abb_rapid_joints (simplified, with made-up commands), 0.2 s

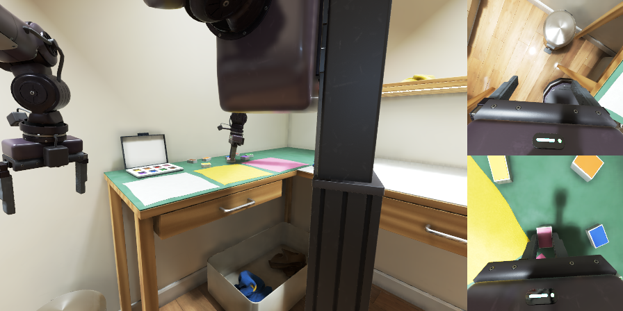R joints 17 91 -40 97 -58 3 60, 394 -489 827, 14 10 -98, 59 -81 0, 29. L joints 62 67 -72 116 -80 -20 135, 434 278 872, 18 0 -98, 0 -100 0, 110. Torso joints 724. Base. Camera -93 490 1031, 43 -89 -17, -90 -44 0
T_ROB_R: MoveAbsJ [16.7,90.7,-39.9,96.8,-57.9,3.1,60.2], v10, fine, tool0;
T_ROB_R: g_MoveTo 29.2;
T_ROB_L: MoveAbsJ [62.5,67.0,-72.3,115.8,-80.0,-20.2,134.6], v10, fine, tool0;
T_ROB_L: g_MoveTo 110.0;
Set_torso [724.2];
Set_base [0.0,0.0,0.0];

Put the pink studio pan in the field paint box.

T_ROB_R: MoveAbsJ [18.1,93.0,-38.6,99.0,-60.2,4.5,62.1], v150, fine, tool0;
T_ROB_R: g_MoveTo 23.4;
Set_base [0.1,0.0,0.0];
